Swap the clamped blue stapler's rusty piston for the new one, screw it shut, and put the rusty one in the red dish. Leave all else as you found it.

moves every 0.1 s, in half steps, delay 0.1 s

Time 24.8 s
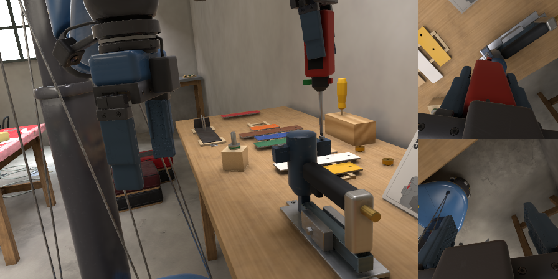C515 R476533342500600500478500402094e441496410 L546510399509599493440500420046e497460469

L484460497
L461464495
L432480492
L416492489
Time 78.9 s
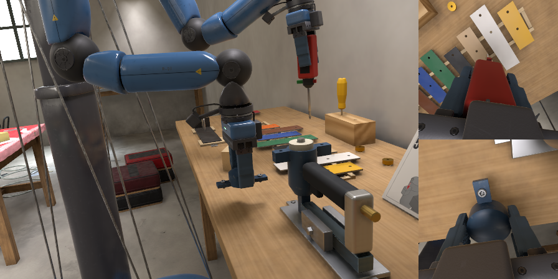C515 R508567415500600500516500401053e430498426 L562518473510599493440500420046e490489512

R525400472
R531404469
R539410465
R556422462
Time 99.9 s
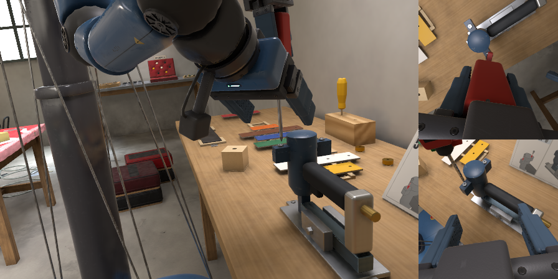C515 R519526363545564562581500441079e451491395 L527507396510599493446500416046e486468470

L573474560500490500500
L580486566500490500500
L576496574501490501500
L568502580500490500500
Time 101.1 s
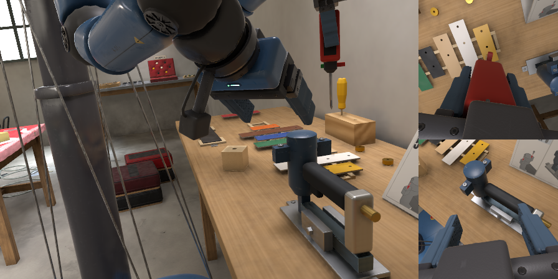C515 R519526364545564562581500441079e451491395 L568507447511599495466499406046e502477495

L543518593503490500500
L545516594500492500500
L545516594500492500500
L543516593500490500500
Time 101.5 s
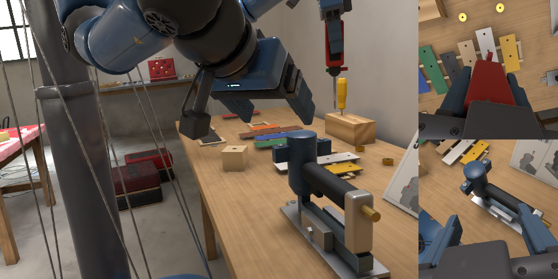C515 R519526364545564562581500441079e451491395 L578512468511599497473500404046e505479505

L543518593501490499500
L543518593501490499500
L543520593500490500500
L542522591500490500500
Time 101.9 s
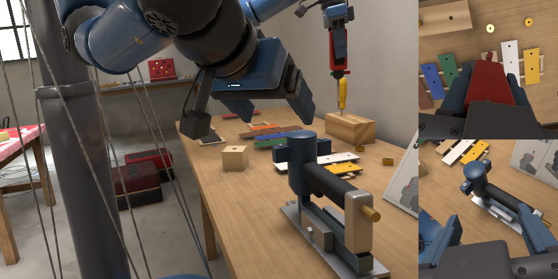C515 R519526364545564562581500441079e451491395 L588516489511599498481500402046e508479514

L539524586501490499500
L535528575501492499500
L524528551
L511526526500498500500
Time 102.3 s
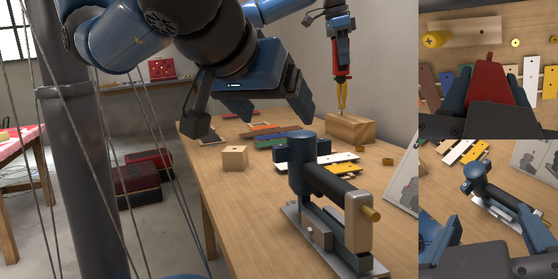C515 R519526364545564562581500441079e451491395 L597523508511599498488500401046e513477522

L503514508
hold
hold
hold
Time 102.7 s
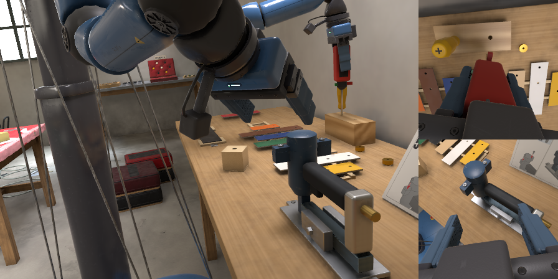C515 R519526364545564562581500441079e451491395 L599527512511599499489500401046e514477523

L521498497
L542502495
L548510495
L539522495
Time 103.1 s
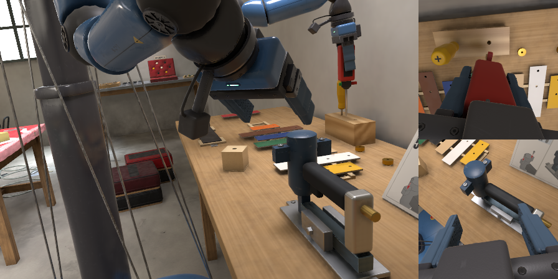C515 R519526364545564562581500441079e451491395 L604527511511599499488500401046e518473522

L520536496
L504548498
L497552500
L496552502
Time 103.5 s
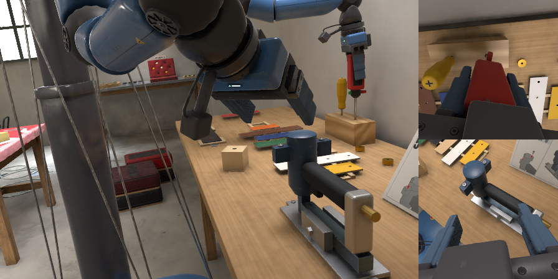C515 R519526364545564562581500441079e451491395 L609536511511599499489500401046e524466522

L497546500
L500534500
L500516500500500500500
L499502499
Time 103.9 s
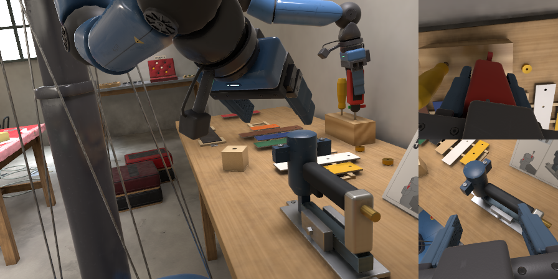C515 R519526364545564562581500441079e451491395 L609547511511599498488500401047e527463521

hold
hold
L500498500500500500500
hold
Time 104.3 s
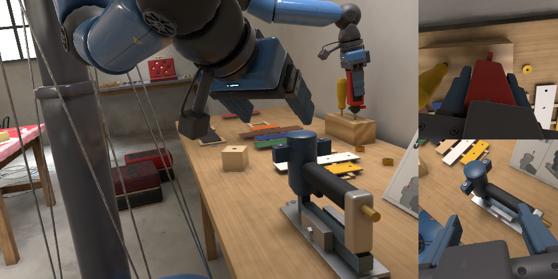C515 R518526364545564562581500441079e451491395 L609546511512599499489500401046e527463521

hold
hold
hold
hold
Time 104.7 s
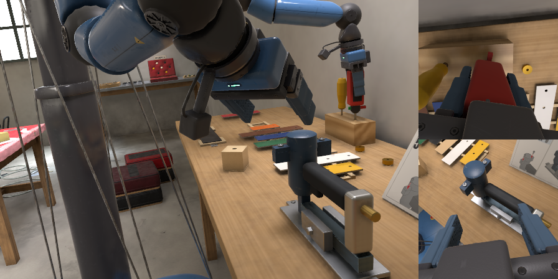C515 R519526364545564562581500441079e451491395 L609546511512599499489500401046e527463521

L500496500
hold
L500496500500500500526
L500498500
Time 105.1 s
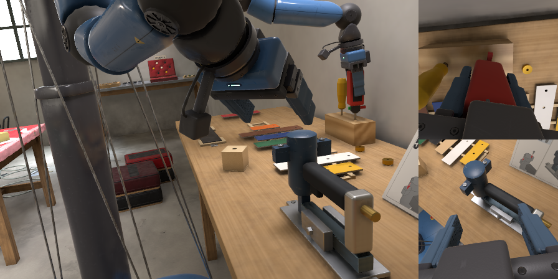C515 R519526364545564562581500441079e451491395 L609546511512599499489500401046e527463521

hold
hold
hold
hold
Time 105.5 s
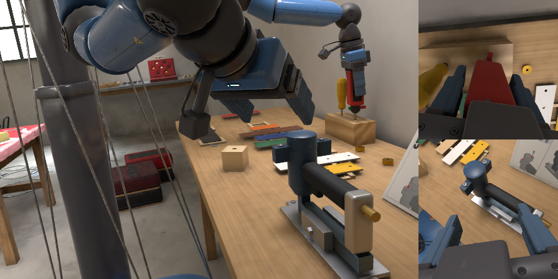C515 R519526364545564562581500441079e451491395 L609546511512599499489500401067e527463521

hold
L492494500
L479484503
L463470505499500501500
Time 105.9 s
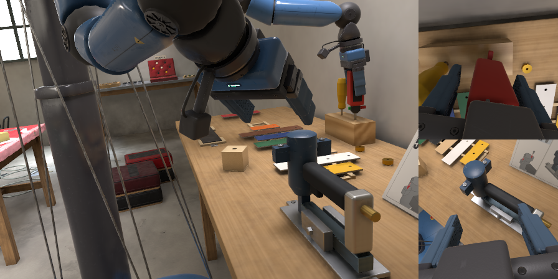C515 R519526364545564562581500441079e451491395 L609546511512599499489500401072e526465521

L451454507
L446448506
L449452506500500500500
L458460505
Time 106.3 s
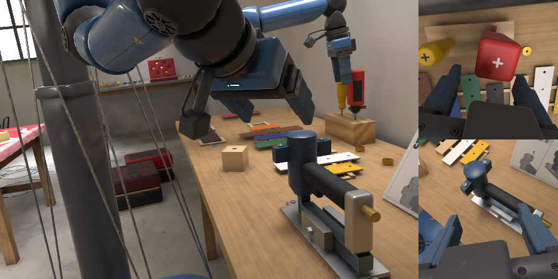C515 R519526364545564562581500441079e451491395 L598535512512599498489500401072e513477523

L470470503
L483482501
L492494500
hold
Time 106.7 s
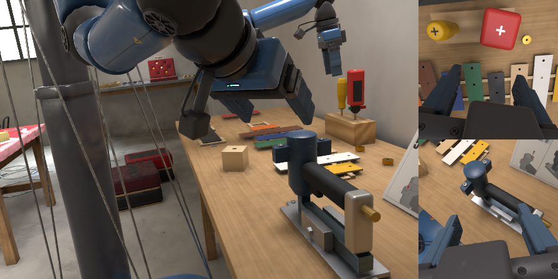C515 R519526364545564562581500441079e451491395 L592530513512599498489500401072e507482524

hold
hold
hold
hold
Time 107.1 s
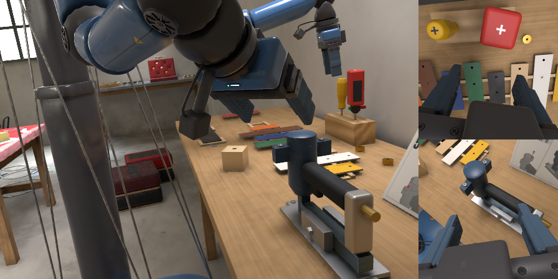C515 R519526364545564562581500441079e451491395 L592530513511599498489500401072e506482524

hold
hold
hold
hold
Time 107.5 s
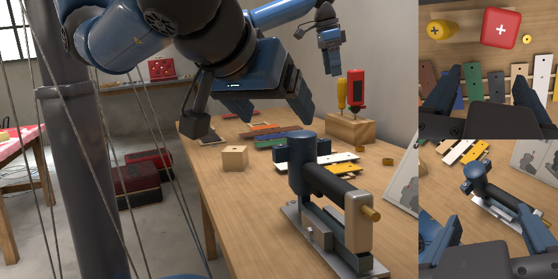C515 R519526364545564562581500441079e451491395 L592530513511599498489500401072e507482524

done
